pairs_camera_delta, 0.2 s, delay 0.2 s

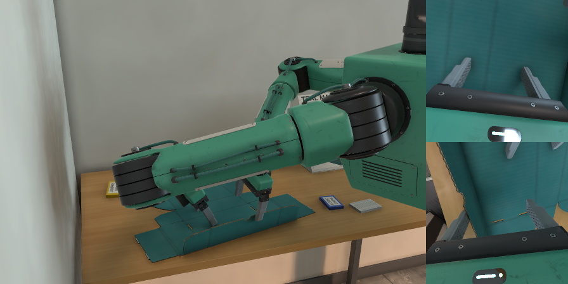R 101 175 1175, -11 84 53, -45 -52 73, 101. L -24 216 1249, 41 76 50, 46 30 -83, 90. Base. Camera 649, 0 -94 -34

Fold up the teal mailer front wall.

R: position x=-26 y=+10 z=+56 rotation rx=+0.5 ry=+0.1 rz=+0.3 grip=-1 | L: position x=+2 y=+14 z=+2 rotation rx=-0.3 ry=+0.5 rz=+0.5 grip=+1 | base forward=+0 left=+0 turn_left=+0.0
